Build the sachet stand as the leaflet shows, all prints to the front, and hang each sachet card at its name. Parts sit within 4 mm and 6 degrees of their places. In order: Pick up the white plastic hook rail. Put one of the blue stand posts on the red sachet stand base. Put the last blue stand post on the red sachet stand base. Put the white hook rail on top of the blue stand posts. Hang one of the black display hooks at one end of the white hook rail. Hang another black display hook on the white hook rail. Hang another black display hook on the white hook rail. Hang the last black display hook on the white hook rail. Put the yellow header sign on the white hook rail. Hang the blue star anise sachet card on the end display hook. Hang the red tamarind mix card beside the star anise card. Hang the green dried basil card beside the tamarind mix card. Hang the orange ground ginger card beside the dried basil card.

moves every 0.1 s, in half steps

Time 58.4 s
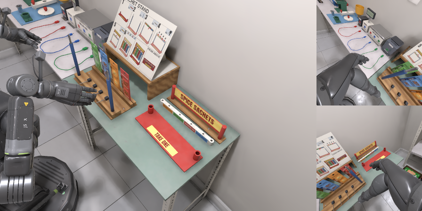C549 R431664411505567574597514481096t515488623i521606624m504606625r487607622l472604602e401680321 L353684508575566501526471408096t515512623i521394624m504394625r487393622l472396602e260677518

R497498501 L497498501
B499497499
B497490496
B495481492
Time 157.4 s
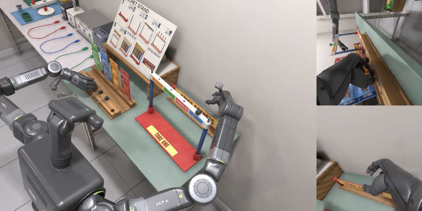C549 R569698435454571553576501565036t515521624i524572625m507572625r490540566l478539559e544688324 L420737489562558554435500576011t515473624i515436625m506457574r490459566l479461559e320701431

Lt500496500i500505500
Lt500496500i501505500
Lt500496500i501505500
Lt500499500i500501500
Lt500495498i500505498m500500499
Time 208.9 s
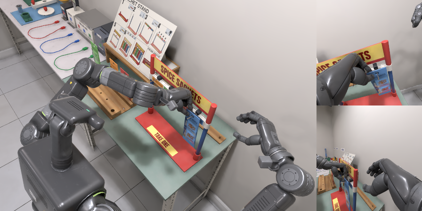C549 R571650361450561561528444578036t515521624i521572625m504572625r488573622l473575609e543689283 L537673395546589495435530430000t515464625i516447626m506456571r490459563l479461557e437659428

Lt500510499i498486499m500500502r500500502l500500502
Lt500507499i499489499m500500502
Lt500503499m500500502r500501501
Lr500501501
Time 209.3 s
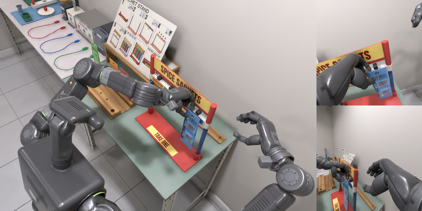C549 R571650361450561561528444578036t515521624i521572625m504572625r488573622l473575609e543689283 L537673395546589495435530430013t515473624i515435625m506456573r490459565l478461559e437659428

Ll501500501
L497498500
hold
Le499496496
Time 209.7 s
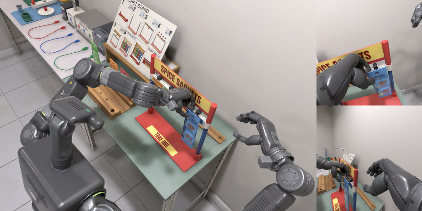C549 R571650361450561561528444578036t515521624i521572625m504572625r488573622l473575609e543689283 L537673395546589495435530430012t515473624i515434625m506456574r490460566l479461560e437659428

L494498499
hold
L493498497
L493486497
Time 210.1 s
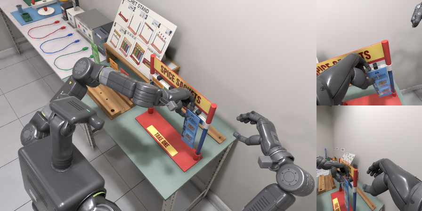C549 R571650361450561561528444578036t515521624i521572625m504572625r488573622l473575609e543689283 L536673395546589495435530430013t515473624i515434625m506456574r490460566l479461560e437659428

L493468497
L480450507500498503500
L456442524500498507500
L429450548502498513500
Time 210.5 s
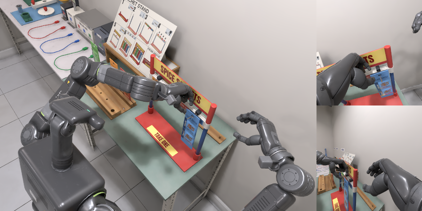C549 R571650361450561561528444578036t515521624i521572625m504572625r488573622l473575609e543689283 L533666396544590495435529430013t515473624i515434625m506456574r490460566l479461560e435656427

L406462568503500518500e437482539
L395480584503500518500
L394490589500500517500
L398498594499498516500
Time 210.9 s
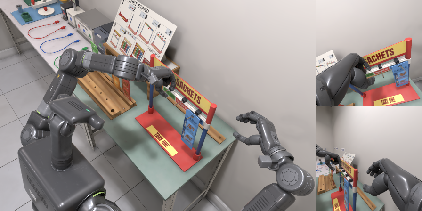C549 R571650361450561561528444578036t515521624i521572625m504572625r488573622l473575609e543689283 L514661411534594497432522430013t515473624i515434626m506456574r490460566l479461560e421655437

L401506596498498514500e421520558
L404514597496498512500e417528556
L407522600494498512500e416536554
L412530604492498510500e424546551
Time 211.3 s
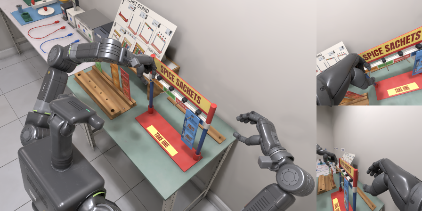C549 R571650361450561561528444578036t515521624i521572625m504572625r488573622l473575609e543689283 L495664430526596495432515428013t515473624i515434625m506456574r490460566l479461560e404660448

L418534606491498509500e422548545
L422542609491498509500
L428546610492496506500
L431550607491496504500
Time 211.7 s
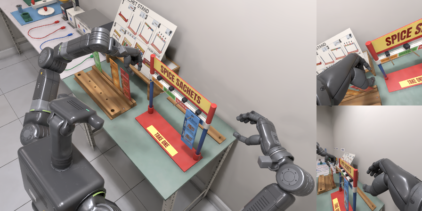C549 R571650361450561561528444578036t515521624i521572625m504572625r488573622l473575609e543689283 L482671448522597490432508427013t515473624i515434625m506456574r490460566l479461560e389670457

L435552602492498503500
L439552594492498503500
L442550588494498502500e443540509
L450542572496498501500e452532505
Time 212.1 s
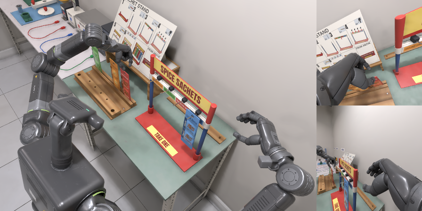C549 R571650361450561561528444578036t515521624i521572625m504572625r488573622l473575609e543689283 L469682469520597484433502425013t515473624i515434626m506456574r490460566l479461560e377681460

L462530554498498501500
L476520532498498501500
L489508515
hold
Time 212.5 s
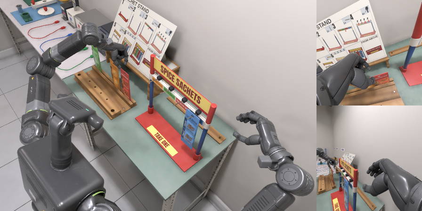C549 R571650361450561561528444578036t515521624i521572625m504572625r488573622l473575609e543689283 L464687477520597483434500425013t515473624i515434625m506456574r490460566l479461560e372685461

hold
hold
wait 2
L500498497
hold
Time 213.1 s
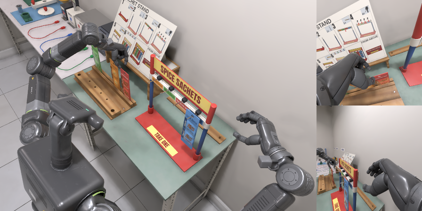C549 R571650361450561561528444578036t515521624i521572625m504572625r488573622l473575609e543689283 L464687477520597483434500425013t515473624i515434626m506456574r490460566l479461560e372684461

hold
hold
L496512498t500498500i500503500
L496528498t500496500i500505500
L494538499i500505500
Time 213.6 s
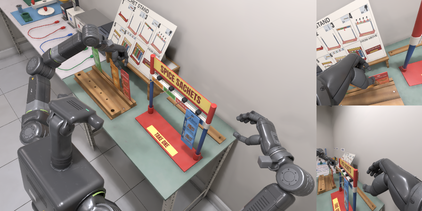C549 R571650361450561561528444578036t515521624i521572625m504572625r488573622l473575609e543689283 L464690477520597483434500425010t515471624i515437626m506456574r490460566l479461560e371686461

L494536499t500496501i501506500
L496522498t500497500i501506500
Lt500496500i501506500
Lt500495500i501506500
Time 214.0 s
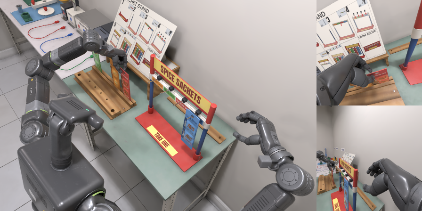C549 R571650361450561561528444578036t515521624i521572625m504572625r488573622l473575609e543689283 L464695477520597483434500425002t515467624i516444626m506456574r490460566l479461560e369688461

Li501506500
Lt500496500i500504499
Lt500495500
Lt500498499i500502499
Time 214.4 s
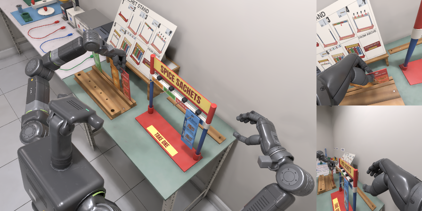C549 R571650361450561561528444578036t515521624i521572625m504572625r488573622l473575609e543689283 L464695477520597483434500425000t515464625i517450625m506456574r490460566l479461560e369688461

Lt501493498i501504499m500500499r500500499l500500499
Lt501492497i501505498m500500497r500500497l500500497
Lt501489497i501506498
Li501508497m500500497r500500497l500500497
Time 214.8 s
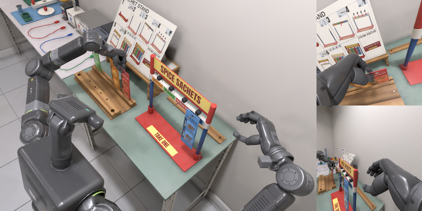C549 R571650361450561561528444578036t515521624i521572625m504572625r488573622l473575609e543689283 L464695477520597483434500425000t515462624i517449625m506456572r490460564l479461557e369688461

L497496500t500492498m500500497r500500497l500500498
L497478500
L499458498t501492498m500500497r500499497l500499498
L501434492
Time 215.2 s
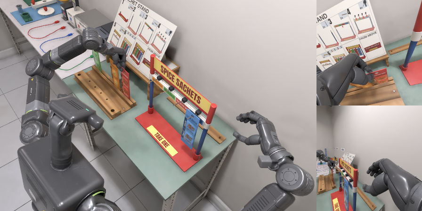C549 R571650361450561561528444578036t515521624i521572625m504572625r488573622l473575609e543689283 L464691477520597483434500425000t515462625i517450625m506456568r491460560l479460555e371687461

L506422481m500500497l500499498e533458494
L519422447m500499498r499499499e540450491
L534428413502502499500e548446488
L545438390503504498500e554448486
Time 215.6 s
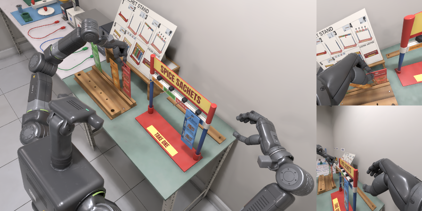C549 R571650361450561561528444578036t515521624i521572625m504572625r488573622l473575609e543689283 L466679471520597483434500425000t515462625i517450625m506456566r490459559l478459553e378678460

L549444385503504498500e556448482
L553452384502504496500e561448479
L559460383503504493500
L566468385501504492500
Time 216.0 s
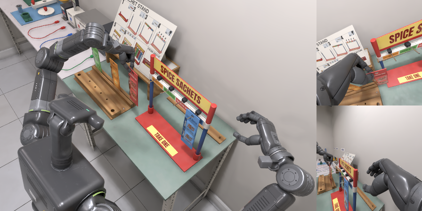C549 R571650361450561561528444578036t515521624i521572625m504572625r488573622l473575609e543689283 L478668446522596485432504427000t515462625i517450625m506455565r490459559l478459553e389668456

L573478388501506492500
L578488391501506492500e576464466
L579496393501506492500e576466461
L578504396501502492500e578470457
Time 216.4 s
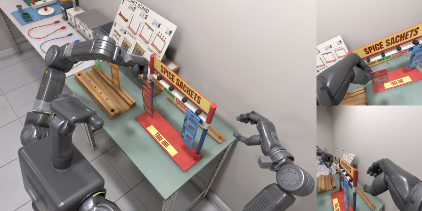C549 R571650361450561561528444578036t515521624i521572625m504572625r488573622l473575609e543689283 L494665424526595485430508429000t515462625i517450625m506455565r490459559l478459553e404661449

L578512399501502492500e581476455
L574518404
L566522417501500494500
L554518448
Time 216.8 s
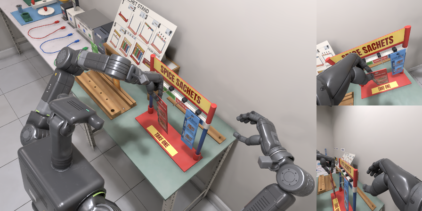C549 R571650361450561561528444578036t515521624i521572625m504572625r488573622l473575609e543689283 L509669405529595486430512430000t515462625i517450625m506455565r490459559l478459553e419657440

L541510478
L522502499
hold
hold
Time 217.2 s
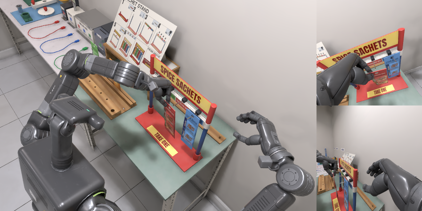C549 R571650361450561561528444578036t515521624i521572625m504572625r488573622l473575609e543689283 L515670403530594486430512430000t515462625i517450625m506455565r490459559l478459553e424657438

hold
hold
hold
hold
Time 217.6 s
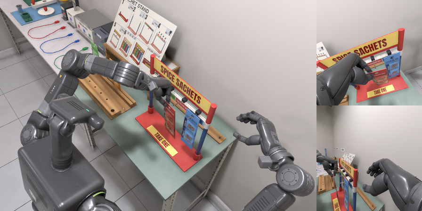C549 R571650361450561561528444578036t515521624i521572625m504572625r488573622l473575609e543689283 L515670403530594486430512430000t515462625i517450625m506455565r490459559l478459553e424657438

L497498502
hold
hold
L496496501
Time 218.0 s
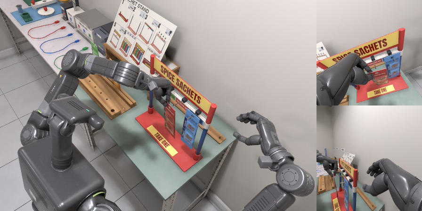C549 R571650361450561561528444578036t515521624i521572625m504572625r488573622l473575609e543689283 L515670403530594486430512430000t515462625i517450625m506455565r490459559l478459553e424657438

hold
hold
L505498507500498497500i501506498
L514498512503498493500t501493498m500501501l501500501
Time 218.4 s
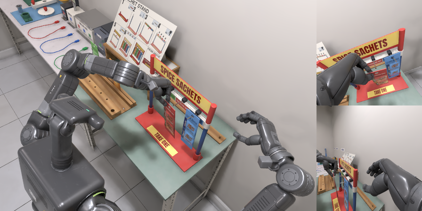C549 R571650361450561561528444578036t515521624i521572625m504572625r488573622l473575609e543689283 L515670403531594486430513429000t515462625i517449625m506455565r490459559l478459553e424657438

L519500516504498492500t501494498i501505498m500501502r500500501
L518500515506498488500t501496499m500501503r500500502l501501502
L519502516508498487500r500500502
L517504517510500486500m500500502r500500502l500501502e499506506
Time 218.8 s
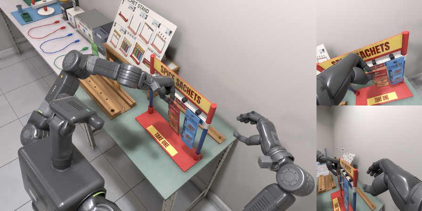C549 R571650361450561561528444578036t515521624i521572625m504572625r488573622l473575609e543689283 L520671407537592491432520429000t515462625i517449625m506457568r490459560l479460555e424659438

L518504519508500487500i501505499m500500502e499506506
L517504517509500489500t501496499r500500502e501506504
L511502512l500500501
Lt500497499m500500501
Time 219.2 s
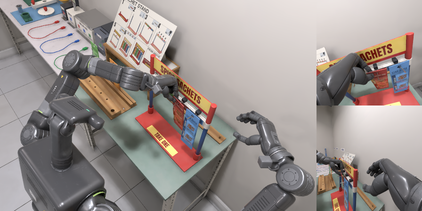C549 R571650361450561561528444578036t515521624i521572625m504572625r488573622l473575609e543689283 L524672410544590495434529431000t515462625i517449626m506457570r490459563l478461556e424660439

hold
hold
L497500500494498499500
L497502500490496500500r500501501
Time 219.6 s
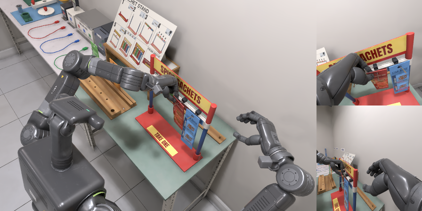C549 R571650361450561561528444578036t515521624i521572625m504572625r488573622l473575609e543689283 L524672410544590495434529431000t515462625i517449626m506457571r490459563l478461557e424660440

L497504500491496501500
L497504500t501496499
hold
hold
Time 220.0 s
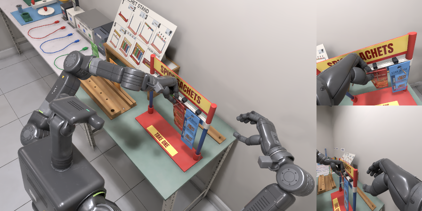C549 R571650361450561561528444578036t515521624i521572625m504572625r488573622l473575609e543689283 L524673410543590492435525428000t515462625i517449626m506457571r490460564l478461557e425661440

hold
hold
hold
Lt500497499i500503499
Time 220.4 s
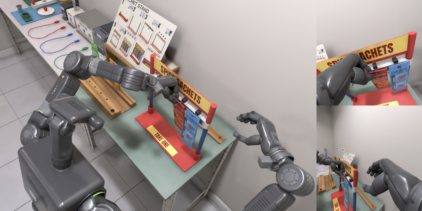C549 R571650361450561561528444578036t515521624i521572625m504572625r488573622l473575609e543689283 L524673410543590492435525428000t515462625i517449626m506457571r490460564l478461557e425661440

Lt500499500i500501500
Lt500501500i500499500
Lt500502500i500499500
Lt500502500i500498500
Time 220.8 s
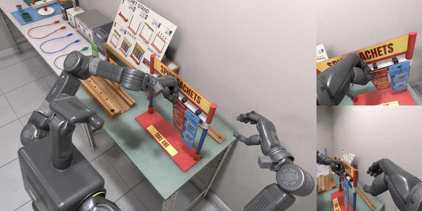C549 R571650361450561561528444578036t515521624i521572625m504572625r488573622l473575609e543689283 L524673410543590492435525428000t515464625i517449625m506457571r490460564l478461557e425660440

Lt500502500i499496501
Lt500505499i499489500
Lt501511499i498481499m500500502r500500501l500500501
Lt500508500i498486499m500500503r500500502l500500502
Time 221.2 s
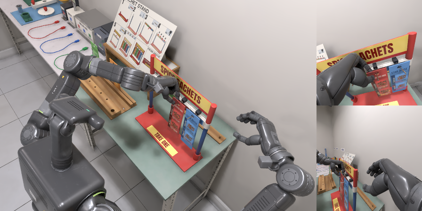C549 R571650361450561561528444578036t515521624i521572625m504572625r488573622l473575609e543689283 L524673410543590492435525428006t515470624i516441625m506457571r490460564l478461557e425660440

Lt500503500i499492500
Ll501500501
Ll501500501
hold
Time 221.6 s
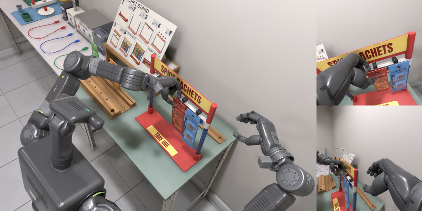C549 R571650361450561561528444578036t515521624i521572625m504572625r488573622l473575609e543689283 L524673410543590492435525428013t515473624i515433625m506457574r490460566l479461559e425660440

hold
L494498499
hold
L494494499
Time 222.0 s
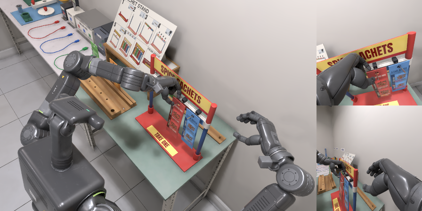C549 R571650361450561561528444578036t515521624i521572625m504572625r488573622l473575609e543689283 L524673410543590492435525428013t515473624i515433625m506457574r490460566l479461559e424660440

L494476499
L488458501
L463450521498496497500
L435456546495492496500e444490525
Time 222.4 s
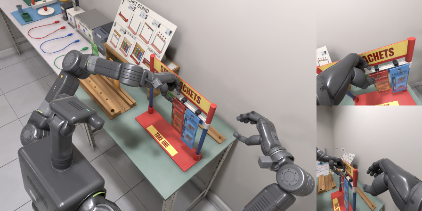C549 R571650361450561561528444578036t515521624i521572625m504572625r488573622l473575609e543689283 L522667411544590492436525428013t515473624i515433625m506457574r490460566l479461559e423659439

L405472574491488494500
L390488587491486494500
L385502598489486495500
L393508602490486497500e392540552
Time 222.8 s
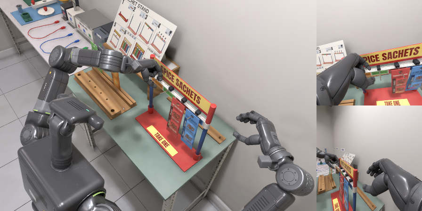C549 R571650361450561561528444578036t515521624i521572625m504572625r488573622l473575609e543689283 L505664424548588491443523422013t515473624i515433625m506457574r490460566l479461559e404662450

L402514608490488500500e398544543
L410518612490490502500e407548534
L418520619492494506500e419550528
L425520626492496510500e429548521
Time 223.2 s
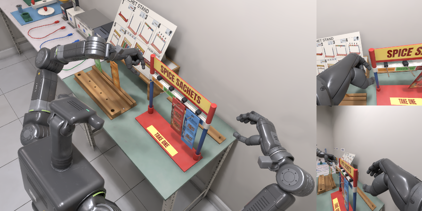C549 R571650361450561561528444578036t515521624i521572625m504572625r488573622l473575609e543689283 L485668448548587488449517416013t515473624i515433625m506457574r490460566l479461559e385671457

L428520627494500512500e442542514
L429522626495502513500e451540510
L427522622498504514500e459534507
L424522622499504513500e463526504
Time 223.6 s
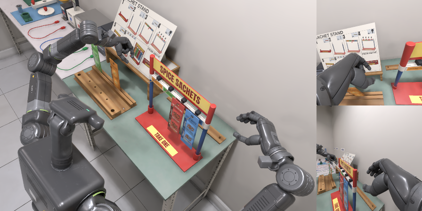C549 R571650361450561561528444578036t515521624i521572625m504572625r488573622l473575609e543689283 L471672473540590485447509416013t515473624i515433625m506457574r490460566l479461559e375679459

L419520618499506513500e467524501
L415522616499506513500e474522501
L410522612501506512500e478516501
L410524608501508512500e486512500
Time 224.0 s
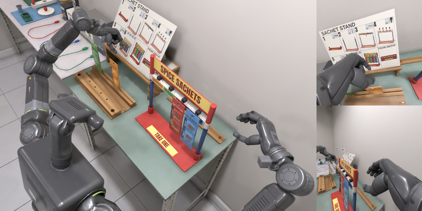C549 R571650361450561561528444578036t515521624i521572625m504572625r488573622l473575609e543689283 L455677495532593482443504418013t515473624i515433625m506457574r490460566l479461559e369683460

L406526603502508510500e488512501
L403524598501508509500e492506499
L403522588503508508500
L404522582503508508500
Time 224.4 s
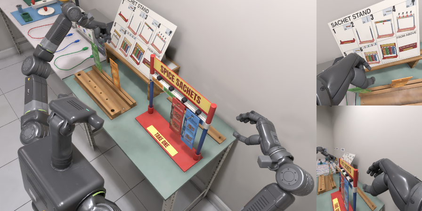C549 R571650361450562561528444578036t515521624i521572625m504572625r488573622l473575609e543689283 L437682515526595481438501421013t515473624i515433625m506457574r490460566l479461559e367684460

L410522573505506507500
L414524565505506507500
L430518550
L449512536504504502500
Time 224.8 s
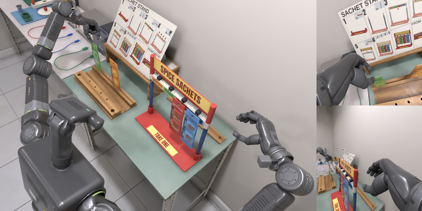C549 R571650361450562561528444578036t515521624i521572625m504572625r488573622l473575609e543689283 L420687528521596482435500424013t515473624i515433625m506457574r490460566l479461559e369683460

L474504518504502502500
hold
hold
hold
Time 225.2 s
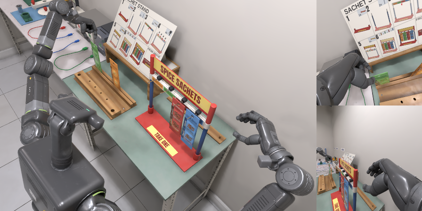C549 R571650361450562561528444578036t515521624i521572625m504572625r488573622l473575609e543689283 L417688531520596483434500425013t515473624i515433625m506457574r490460566l479461559e370683460

hold
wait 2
L499498496
hold
hold
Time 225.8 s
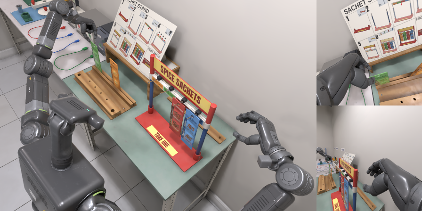C549 R571650361450561561528444578036t515521624i521572625m504572625r488573622l473575609e543689283 L417688530520597483434501425013t515473624i515433625m506457574r490460566l479461559e370683460

L500496497
hold
hold
L499512498t500495500i500505500
L499526498
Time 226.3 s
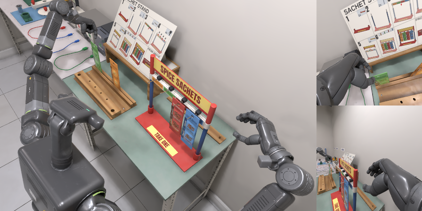C549 R571650361450561561528444578036t515521624i521572625m504572625r488573622l473575609e543689283 L417688530520596483434501425012t515472624i515434625m506457574r490460566l479461559e369683460

L497536500t500495500i500505500
L496532498498502501500t500496500i500505500
L498520497t500496500i500505500
Lt500496500i501505500
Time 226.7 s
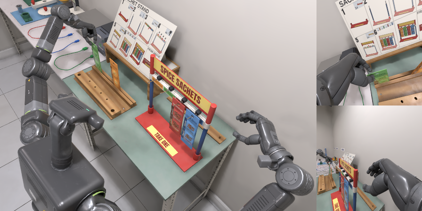C549 R571650362450562561528444578036t515521624i521572625m504572625r488573622l473575609e543689283 L417695530519596482434499425002t515466624i516441626m506457574r490460566l479461559e366688460

Lt500496500i501506500
Lt500496500i501505500
Lt500495500i501506500
L499498498t500495500
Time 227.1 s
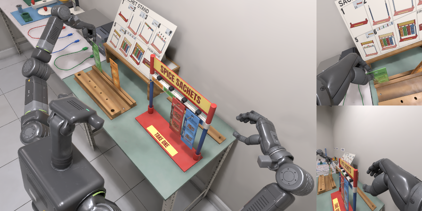C549 R571650361450561561528444578036t515521624i521572625m504572625r488573622l473575609e543689283 L417695530519596482434499425000t515462625i517446626m506457574r490460566l479461559e366688460

Lt500499499i500502499
Lt500495498i500506498m500500499r500500499l500500499
Lt501494497i501507497m500500497r500500497l500500497
Lt501493498
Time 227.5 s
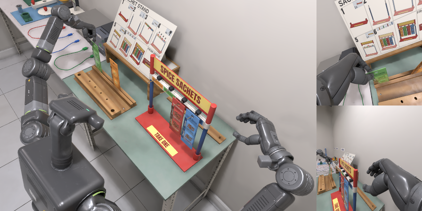C549 R571650361450562561528444578036t515521624i521572625m504572625r488573622l473575609e543689283 L417695530519596482434499425000t515461624i516447626m506457573r490460565l479461559e366688460

Lm500500497r500500497
L499494498m500500497r500500497l501499498
L499476498m500500497l501499498
L499454496e524464496
